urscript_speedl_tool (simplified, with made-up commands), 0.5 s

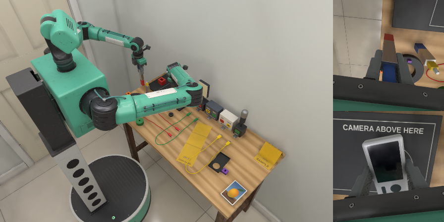R 36 1089 1207, 14 97 19, 81 0 -58, 57. L -218 1012 1320, 0 100 0, 60 0 -80, 23. Base. Camera 1158, -3 73 68, 100 4 0

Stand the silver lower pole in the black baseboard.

right: speedl(in_tool([-0.090, 0.134, -0.199, -0.13, -0.09, 0.74]), a=5)
right: rq_move(145)
left: speedl(in_tool([0.196, 0.098, -0.081, -0.01, 0.00, -0.12]), a=5)
left: rq_move(224)
set_base([0.000, 0.000, 0.000])
